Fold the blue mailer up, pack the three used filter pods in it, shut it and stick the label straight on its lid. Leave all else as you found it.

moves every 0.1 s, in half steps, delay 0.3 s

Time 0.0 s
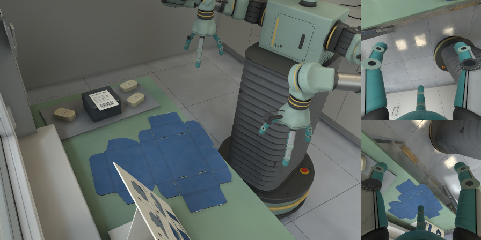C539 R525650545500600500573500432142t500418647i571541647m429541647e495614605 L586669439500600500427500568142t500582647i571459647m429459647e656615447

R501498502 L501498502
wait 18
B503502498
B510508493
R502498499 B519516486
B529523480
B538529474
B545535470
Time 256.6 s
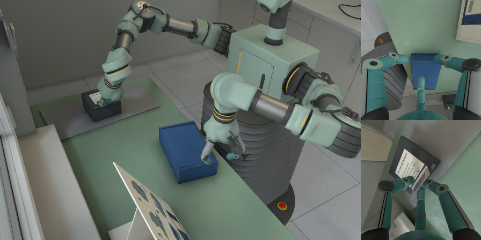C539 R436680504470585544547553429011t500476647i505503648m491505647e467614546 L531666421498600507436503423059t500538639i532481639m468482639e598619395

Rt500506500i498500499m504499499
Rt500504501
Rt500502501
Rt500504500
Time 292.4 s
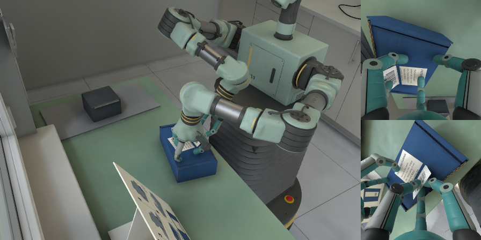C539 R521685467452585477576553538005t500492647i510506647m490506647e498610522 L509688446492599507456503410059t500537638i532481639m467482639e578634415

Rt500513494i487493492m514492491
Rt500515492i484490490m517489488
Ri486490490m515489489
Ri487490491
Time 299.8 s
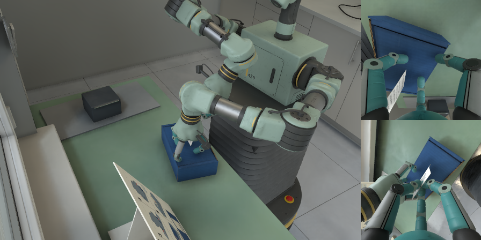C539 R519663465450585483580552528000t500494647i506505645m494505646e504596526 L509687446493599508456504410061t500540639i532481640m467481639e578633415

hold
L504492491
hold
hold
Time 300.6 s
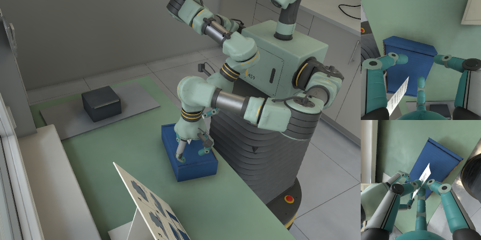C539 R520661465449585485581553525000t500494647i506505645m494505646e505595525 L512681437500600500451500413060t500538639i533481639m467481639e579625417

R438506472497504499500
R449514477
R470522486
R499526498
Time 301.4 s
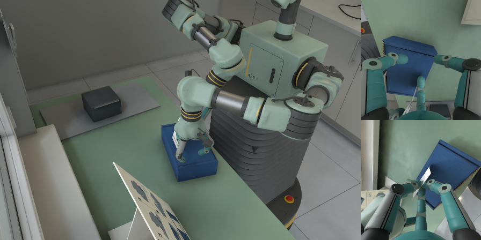C539 R510665459450585485582553523000t500494647i506505645m494505646e502600525 L512681437500600500451500413060t500538639i533481639m467481639e579625417

R537542514
R532548513
R525550509
R520544508
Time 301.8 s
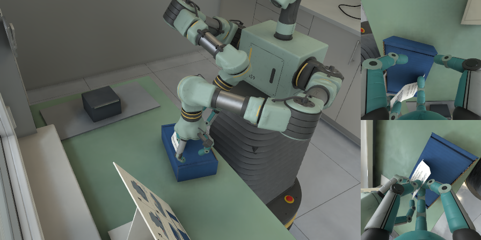C539 R516671461449585485582553523000t500494646i506505645m494505646e503602523 L512681437500600500451500413060t500538639i533481639m467481639e579625417

R514536506
R510526506
R507520505
R505516504
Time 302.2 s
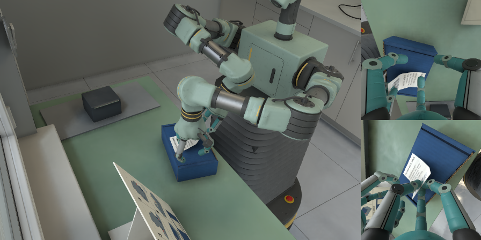C539 R520679462449585485582553523000t500494646i506505645m494505646e503606519 L512681437500600500451500413060t500538639i533481639m467481639e579625417

R502512504
hold
hold
hold
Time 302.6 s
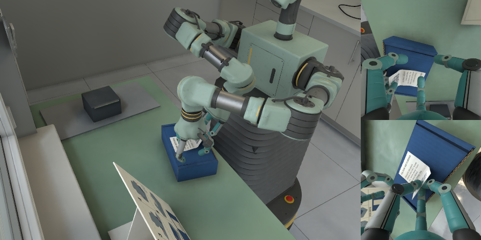C539 R521682462449585485582553523000t500494646i505505645m494505646e503609517 L512681437500600500451500413060t500538639i533481639m467481639e579625417

hold
L495506525497500499500
L489514547495502498500
L483520566492502497500
L481522567492500497500
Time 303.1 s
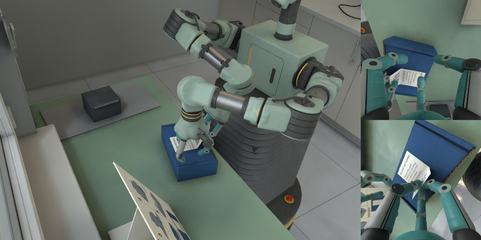C539 R521683462449585485582553523000t500494646i505505645m494505646e503609517 L512681437500600500451500413060t500538639i533481639m467481639e579625417

L485526553495500498500
L491528534
L498530517
L499528507
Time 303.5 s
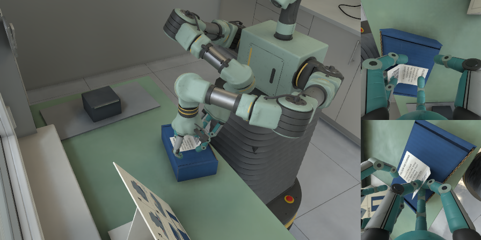C539 R521683462449585485582553523000t500494646i505505645m494505646e503609517 L509683445501600497451498413060t500538639i533481639m467481639e574626420

L500520504
hold
hold
Lm499499502
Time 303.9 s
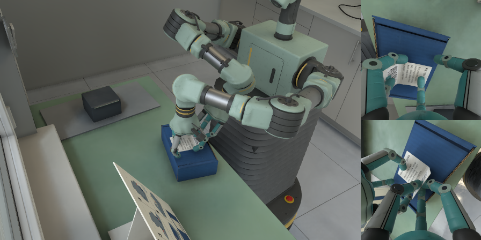C539 R521683462449585485582553523000t500494646i506505645m494505646e503609517 L508688449501600496451497413060t500538639i533481639m467481639e571628421

hold
hold
Rt500495500 Lm498498503
hold
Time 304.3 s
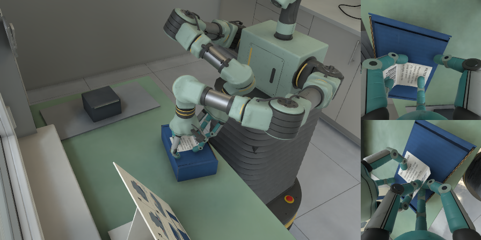C539 R521683463449585485582553523000t500494646i505505645m494505646e503609517 L508689449500600496451497413058t500538639i533481639m469482637e571629421

Rt500495499
Rt500495499 Lm497498503
Rt500495499 Lm497498504
Rt500495499 Lm496497504
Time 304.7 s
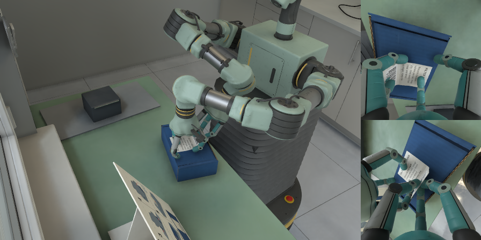C539 R521683463449585485582553523000t500490647i505503645m494503645e503610517 L508689449500600497451497413058t500538639i533481639m469482638e571629421

Rt500495499
Rt500496500 Lm496497504
Lm495497504
hold
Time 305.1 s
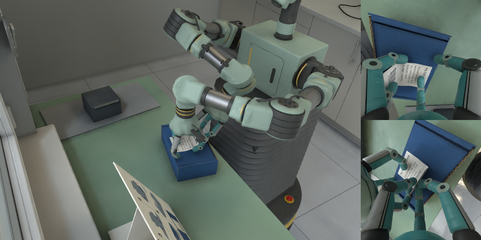C539 R521683463449585485582553523004t500481646i505498643m494498644e503609517 L508689449500600497451497413058t500538639i533481639m469482638e571629421

hold
R504502503
R507506505 Lm494496503
R510510506
R512512505
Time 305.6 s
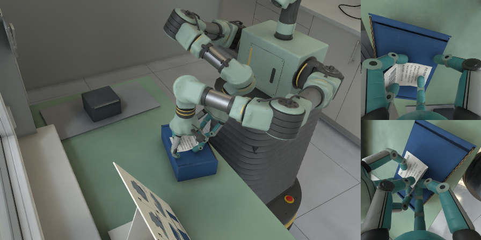C539 R521683463449585485582553523007t500478646i505498643m494498644e503610517 L508688449500600497451497413058t500538639i533481639m469482639e571629421

R512512505
R512510505 Lm493496503
R513508507
R513504507
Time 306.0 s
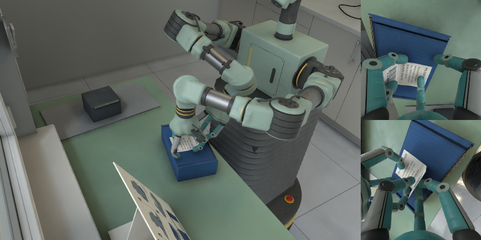C539 R522684463449585485582553523007t500478646i505498643m494498644e503610516 L508688449500600497451497413059t500538639i533481639m468482639e571629421

R514502506
R515500508
R518498509
R523496508 Lm492496503
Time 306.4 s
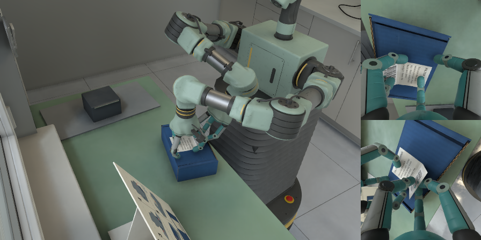C539 R524686464449585485582553523007t500478646i505498643m494497644e504611515 L508688449500600497451497413059t500538639i533481639m468481639e571629421

R524494508502500495500
R525494509503500489500 Lm492496503
R528492510504500482500 Lm492495503
R528488510505500479500 Lm492496504
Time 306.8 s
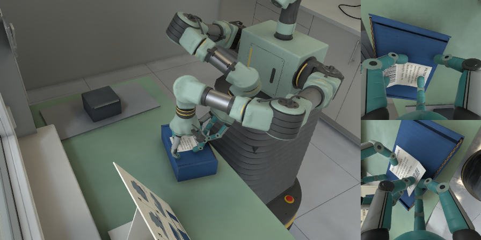C539 R527686464449585485582553523007t500478646i505497643m494497644e505611514 L508688449500600497451497413059t500538639i533481639m468482639e571629421

R523488508505500484500
hold
Lm492495504
hold
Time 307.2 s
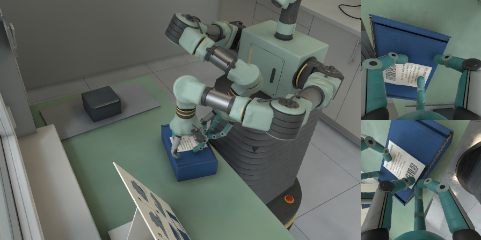C539 R531685466457589487586545524007t500478646i505497643m494497644e504612514 L508688449500600497451497413059t500538639i533481639m468481639e572629421

hold
R499476528502500487500t500502500i505507501m498506500 L502494504t500498499i496502495m499500498
R498454556506500477500t500494500i522516504m479515503 L503480505496498497500t500495494m503502495
R486440584507500467500t500485500i528519504m472519503 L507476517497490499500t500493497i493504498m507504498
R471440604506500465500t500479500i528519502m471519502 L509476534499480503500t500488495i486508495m517510493
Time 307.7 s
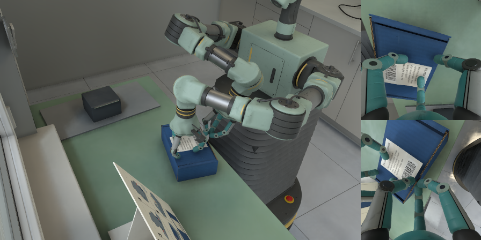C539 R533685466459591488587542525007t500478646i505497643m494497644e504612515 L508688449500600497451497413059t500538639i533481639m468481639e572629421

R456448614505498466500i518512500 L515488551504468507500t500484493i480512490m522512489
R445454619504498469500i509507500 L519500558506462508500t500503499i503498499m497498498
R439460620502498470500i503502500m497503500 L518514551506464506500
R437462621502500470500m500501500 L514524540505472504500
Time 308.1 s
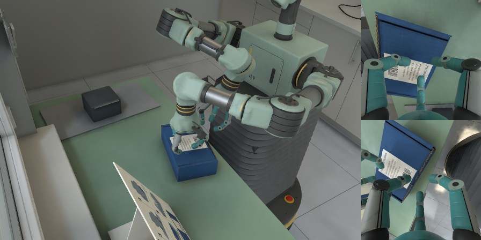C539 R532679474470595491591531526042t500468646i525512647m475512647e494611526 L508687449501600496453497412048t500532635i527484635m472484636e571628421

R436464622503500471500 L509530525
R439466616503500471500 L505532513
R457474586 L503524505
R477484551 Li501500500
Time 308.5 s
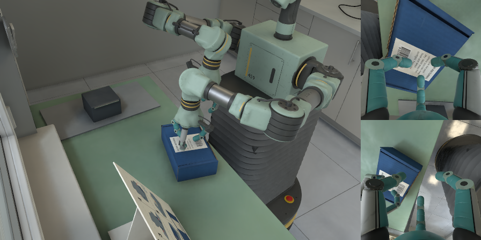C539 R524672492487599492595515527070t500457646i537521647m462521646e481613549 L511687457498600498470497405042t500531633i524486633m475486633e571631421

R492492520502498495500
hold
R500498500502500499500 Li501499501
Lt500500501
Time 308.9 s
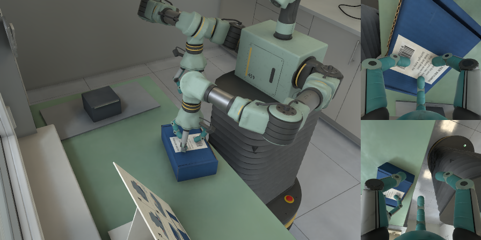C539 R515667509501600492596501527070t500457646i537521647m463522646e475616570 L511691460496600499475498403048t500533633i528484633m472484633e571634420

Lm499499502
Li501499502
R504498498
R503498496
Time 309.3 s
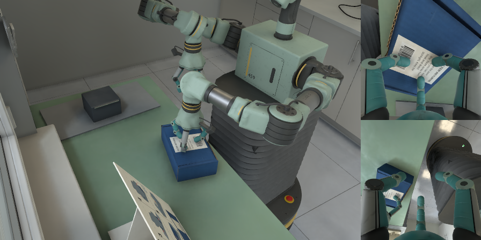C539 R515667510502600493596499527070t500457646i537521647m463522646e475617571 L511691460496600499475498403048t500532633i528484632m472484632e571634420

hold
Lt500500501i502498502
Lt500500502
Li502498503m498499503
hold
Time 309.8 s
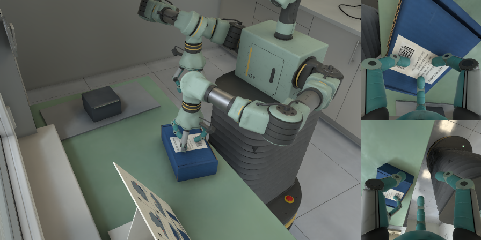C539 R515667509502600493596500527070t500457646i537521647m463522646e475616571 L511691460496600499475498403048t500532633i528484633m472484633e571634420

hold
L503494501
L503478501499506498500t500501501
L508474503499528498500m498498502
L511476503497554499500i501499500m499499500
L516484505497576499500t500500499i499501498m501500498
L518490504497588499500m501501498
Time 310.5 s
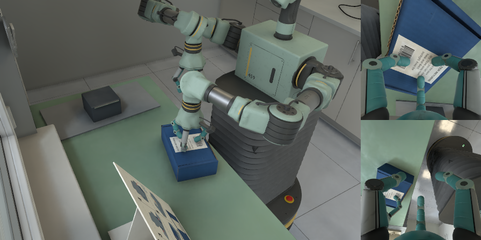C539 R515667509502600493596500527070t500457646i537521647m463522646e475616571 L511690460497600499475498403049t500532634i528484634m472484634e571633420

L518494504497594499500
L518496504497596499500
L518498504497596499500
L516498505498590501500
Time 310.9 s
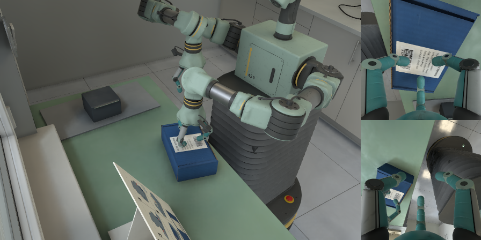C539 R515667509502600493596500527070t500457646i537521647m463522646e475616571 L513687460497600499444497417050t500533634i529483634m472483634e572629420

L514506504498570501500
L509516504498546501500
L505526502
L503530501
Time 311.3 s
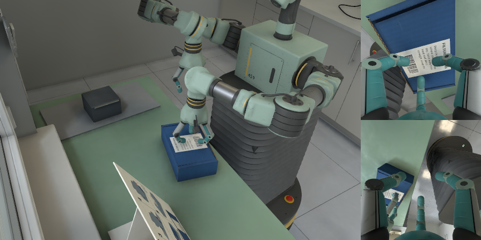C539 R515667509502600493596500527070t500457646i537521647m463522646e475616571 L515687461497600499411497455049t500533634i528484633m472484634e574626420

L503522501
hold
hold
Lt500500501
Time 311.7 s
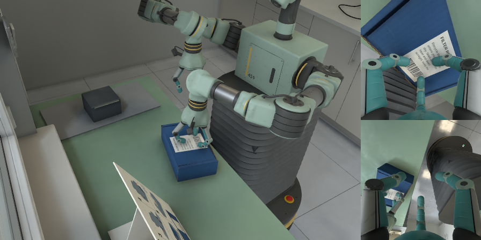C539 R515667509502600493596500527070t500457646i537521647m463522646e475616571 L516690461496600499404496473049t500533634i528484633m472484634e574627419

Li500500501
hold
L503504501t500501504i504498507m496498507
L504482498t500509512i512493515m488493515
L505458493502496499500t500519515i515491516m484491516
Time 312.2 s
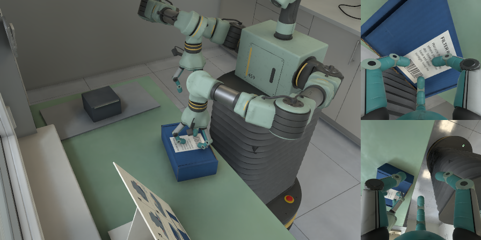C539 R515667509502600493596500527070t500457646i537521647m463522646e475616571 L516691461496600499404496474049t500533633i528484633m472484633e574628419

L515442465504486498500t500517511i518490513m481490513
L525432432505474497500t500507503i517490507m482490507
L535424400506462499500t500501500i505497501m495497501
L542424383508454498500t500498498i497502497m503502497
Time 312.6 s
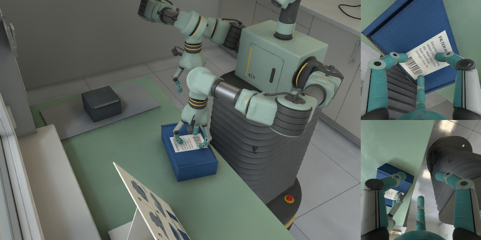C539 R515667509502600493596500527070t500457646i537521647m463522646e475616571 L516687461496600499404496473072t500546646i537478647m462478647e574626419

L545428375508452498500i494504496m507504496
L545432372508450498500
L545434372507450496500
L544436377507452496500
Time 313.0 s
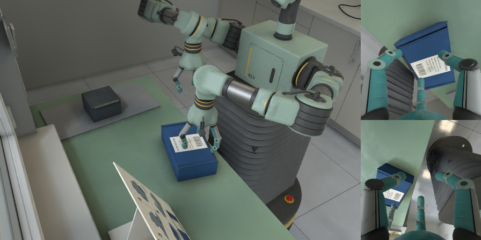C539 R515667509502600493596500527070t500457646i537521647m463522646e475616571 L521677446497600502411498454085t500548647i544474648m455475649e584621415

L534452410505466497500
L520470449504480498500
hold
hold
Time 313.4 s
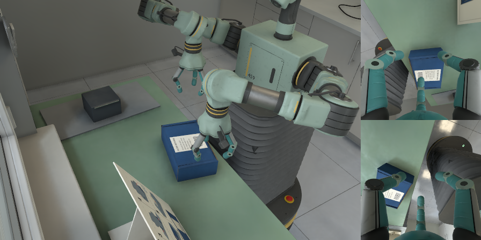C539 R515667509502600493596500527070t500457646i537521647m463522646e475616571 L527668429498600505424502435080t500548647i542476646m458476647e597617410

hold
hold
hold
hold
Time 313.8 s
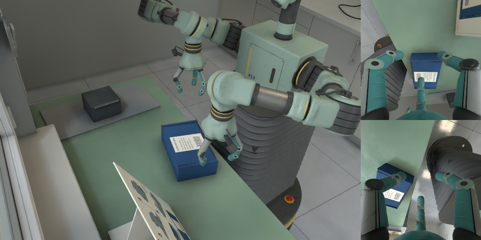C539 R515667509502600493596500527070t500457646i537521647m463522646e475616571 L529664422498600507430504429080t500548647i542476646m458476646e600615410

hold
hold
hold
hold
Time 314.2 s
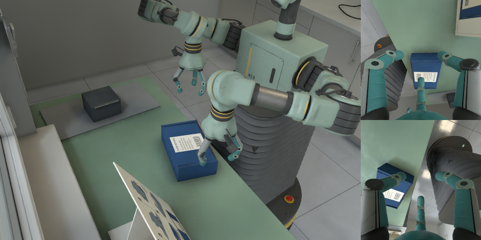C539 R515667509502600494596500527070t500457646i537521647m463522646e475616571 L529664422498600507430504429080t500548647i542476646m458476646e600615410

hold
hold
hold
hold
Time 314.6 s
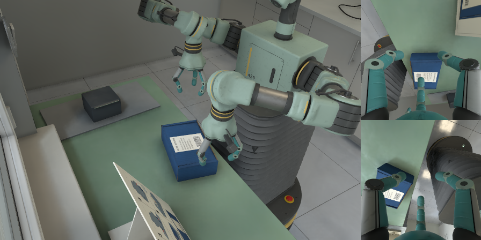C539 R515667509502600494596500527070t500457646i537521647m463522646e475616571 L529664422498600507430503429080t500548647i542476646m458476646e600615410

done
